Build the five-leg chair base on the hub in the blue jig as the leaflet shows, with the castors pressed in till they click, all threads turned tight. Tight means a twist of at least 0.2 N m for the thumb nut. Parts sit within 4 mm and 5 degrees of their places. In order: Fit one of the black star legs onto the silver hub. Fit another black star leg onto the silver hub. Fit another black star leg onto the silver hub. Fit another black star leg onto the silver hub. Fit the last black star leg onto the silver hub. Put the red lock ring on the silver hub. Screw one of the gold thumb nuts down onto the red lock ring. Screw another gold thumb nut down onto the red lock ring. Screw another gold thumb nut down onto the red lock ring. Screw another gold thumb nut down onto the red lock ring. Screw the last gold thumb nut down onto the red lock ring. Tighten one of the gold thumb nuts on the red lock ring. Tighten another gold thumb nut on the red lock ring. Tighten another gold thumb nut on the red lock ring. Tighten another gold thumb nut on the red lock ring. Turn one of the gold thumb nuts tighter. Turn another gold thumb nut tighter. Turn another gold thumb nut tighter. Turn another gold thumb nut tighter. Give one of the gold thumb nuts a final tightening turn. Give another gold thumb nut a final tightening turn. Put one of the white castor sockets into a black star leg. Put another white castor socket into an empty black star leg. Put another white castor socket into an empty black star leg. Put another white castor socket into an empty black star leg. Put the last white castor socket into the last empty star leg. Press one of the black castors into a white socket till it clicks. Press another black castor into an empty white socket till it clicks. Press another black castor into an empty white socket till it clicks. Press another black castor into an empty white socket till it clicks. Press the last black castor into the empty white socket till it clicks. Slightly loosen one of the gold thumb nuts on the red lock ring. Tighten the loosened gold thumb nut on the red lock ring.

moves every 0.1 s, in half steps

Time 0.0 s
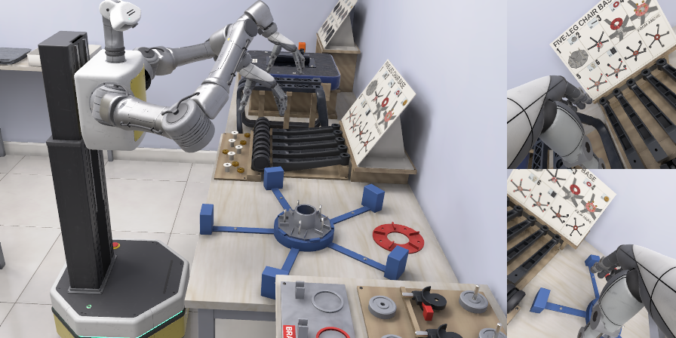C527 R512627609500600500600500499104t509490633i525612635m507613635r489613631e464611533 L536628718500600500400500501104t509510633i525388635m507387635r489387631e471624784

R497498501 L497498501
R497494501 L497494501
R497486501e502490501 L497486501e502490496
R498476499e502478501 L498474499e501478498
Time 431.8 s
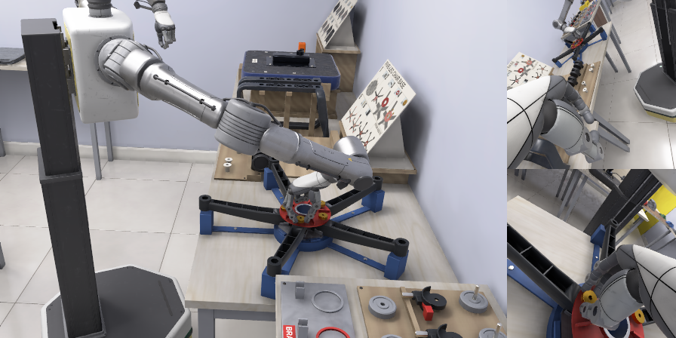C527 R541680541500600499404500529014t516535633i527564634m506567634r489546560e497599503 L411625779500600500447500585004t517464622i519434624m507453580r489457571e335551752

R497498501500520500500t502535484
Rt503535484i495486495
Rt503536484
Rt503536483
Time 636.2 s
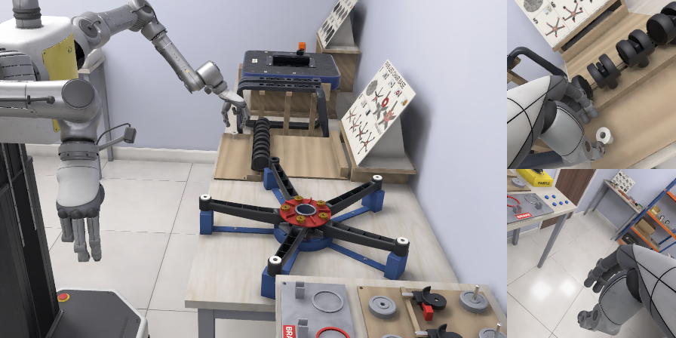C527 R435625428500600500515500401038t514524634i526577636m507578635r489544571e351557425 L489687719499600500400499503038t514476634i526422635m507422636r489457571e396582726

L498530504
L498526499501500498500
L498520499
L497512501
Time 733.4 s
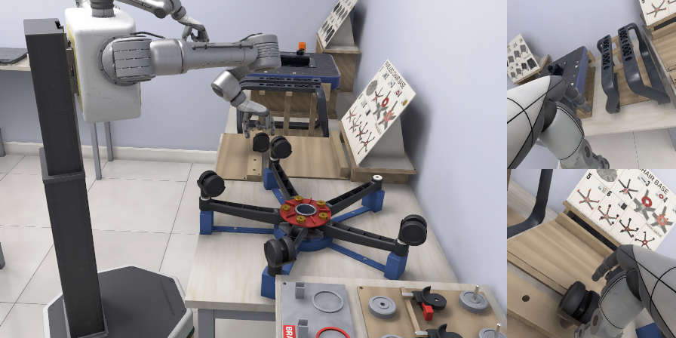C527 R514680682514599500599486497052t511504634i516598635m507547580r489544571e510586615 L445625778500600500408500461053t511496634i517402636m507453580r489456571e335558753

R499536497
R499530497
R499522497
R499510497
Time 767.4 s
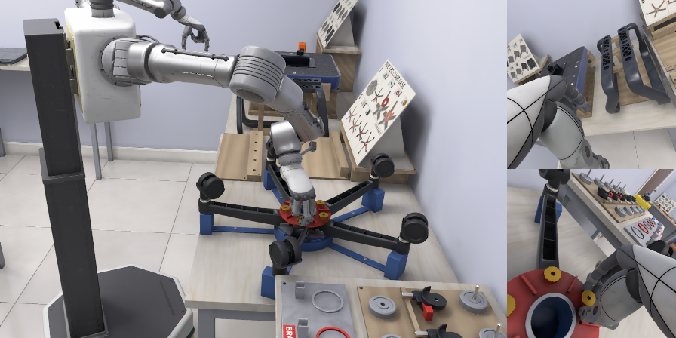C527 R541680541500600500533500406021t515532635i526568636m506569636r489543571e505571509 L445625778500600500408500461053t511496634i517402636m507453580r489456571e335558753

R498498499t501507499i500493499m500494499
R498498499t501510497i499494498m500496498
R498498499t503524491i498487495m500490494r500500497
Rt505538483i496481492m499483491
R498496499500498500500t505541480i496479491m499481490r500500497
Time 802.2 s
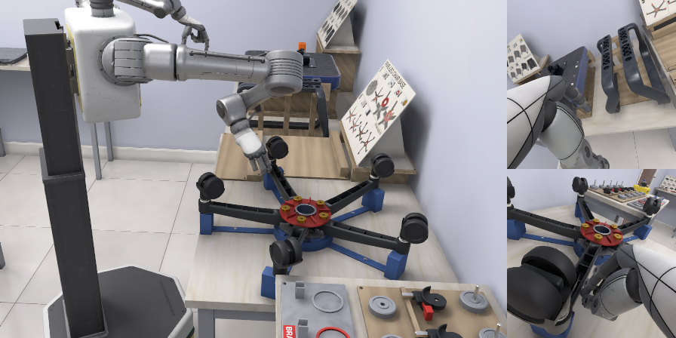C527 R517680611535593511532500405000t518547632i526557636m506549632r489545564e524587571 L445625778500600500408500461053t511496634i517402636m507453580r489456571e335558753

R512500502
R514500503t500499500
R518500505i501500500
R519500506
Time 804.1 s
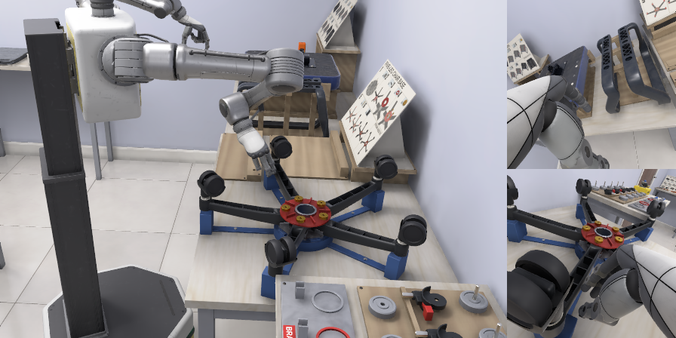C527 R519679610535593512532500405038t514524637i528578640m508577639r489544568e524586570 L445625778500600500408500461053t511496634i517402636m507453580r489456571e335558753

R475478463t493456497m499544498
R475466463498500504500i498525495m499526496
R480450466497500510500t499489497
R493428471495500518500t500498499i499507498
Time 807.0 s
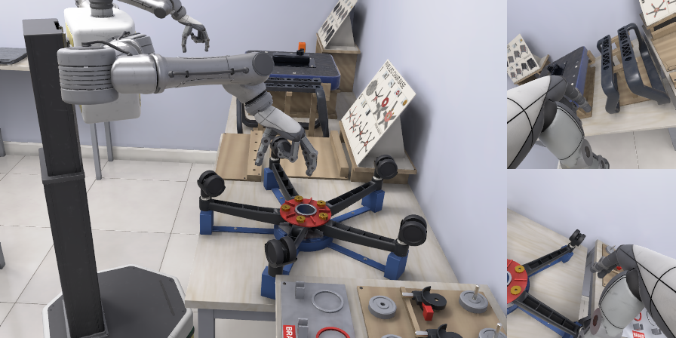C527 R524625512500600500596500470104t509490633i526613635m507612635r489544571e427562471 L445625777500600500408500461053t511496634i517402636m507453580r489456571e336558753

B497498496
R498498499500498500500 B489494485
B478487470
B466481455
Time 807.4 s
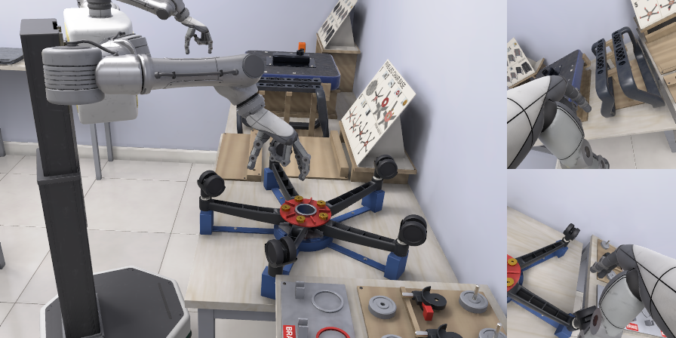C527 R516625503499600499594500467104t509490633i526613635m507612635r489544571e417562465 L450626771500600499406500466053t511496634i517402636m507453580r489456571e338558751

B457476443
B450473435
R498500499 B446471430
B447472430
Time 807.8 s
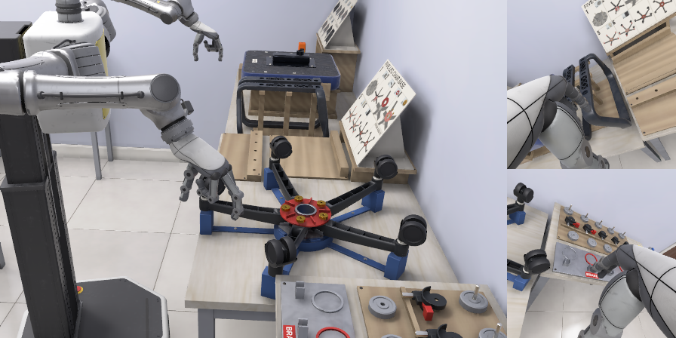C527 R478625461500600500587500450104t509490633i526613635m507612635r489544571e374562444 L463625737500600500401500484053t511496634i517402636m507453580r489456571e350558739

B451474434
B456476442
B465481454
B477487469
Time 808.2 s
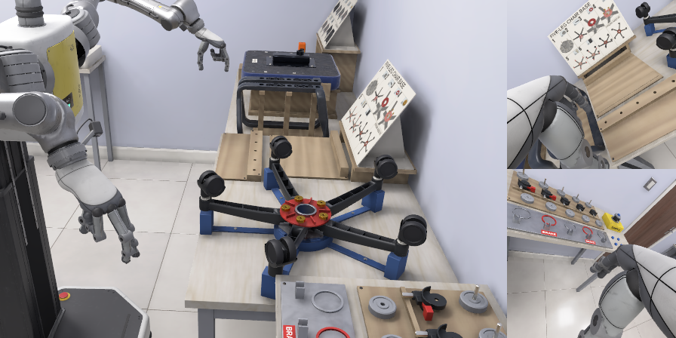C527 R437625431500600501577500436104t509490633i526613635m507612635r489544571e333562432 L469624705500600500400500501053t511496634i517402636m507453580r489456571e360558727

B489493484
hold
hold
hold
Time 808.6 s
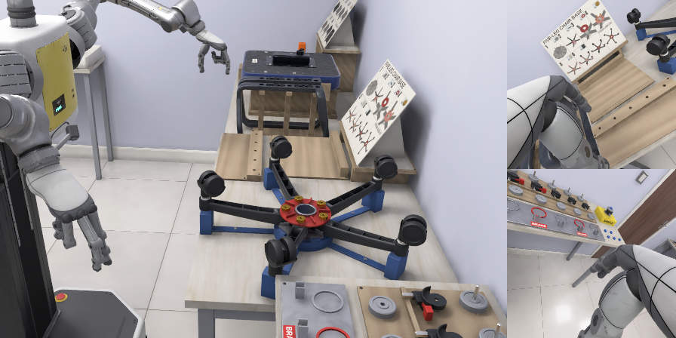C527 R431625427500600500575500434104t509490633i526613635m507612635r489544571e326562430 L471625701500600500400500504053t511496634i517402636m507453580r489456571e361558725

hold
hold
hold
hold
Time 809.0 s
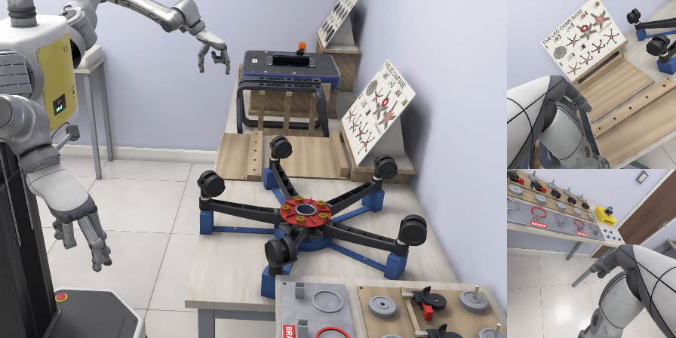C527 R430625427500600500575500434104t509490633i526613635m507612635r489544571e326562430 L470625701500600500400500504053t511496634i517402636m507453580r489456571e361558725

hold
hold
hold
hold
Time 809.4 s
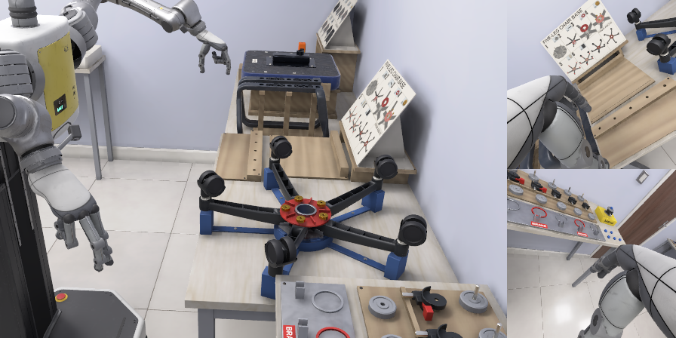C527 R431625427500600500575500434104t509490633i526613635m507612635r489544571e326562430 L471625701500600500400500504053t511496634i517402636m507453580r489456571e361558725

hold
hold
hold
hold
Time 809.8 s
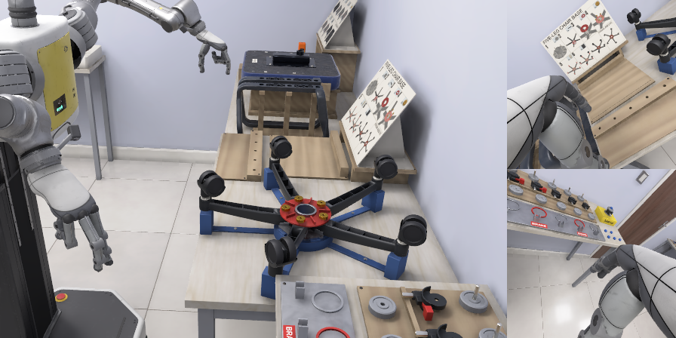C527 R431625427500600500575500434104t509490633i526613635m507612635r489544571e326562430 L470625701500600500400500504053t511496634i517402636m507453580r489456571e361558725

hold
hold
hold
hold
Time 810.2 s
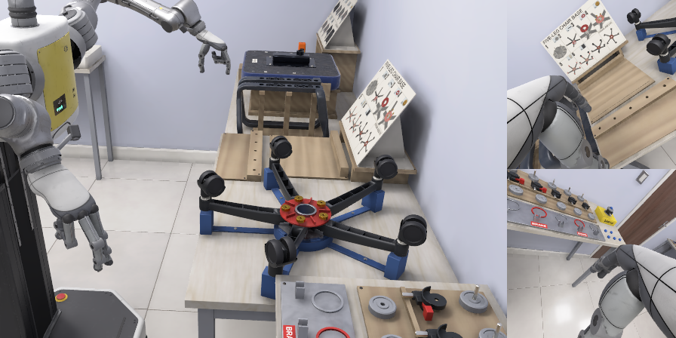C527 R431625427500600500575500434104t509490633i526613635m507612635r489544571e326562430 L470625701500600500400500504053t511496634i517402636m507453580r489456571e361558725

done
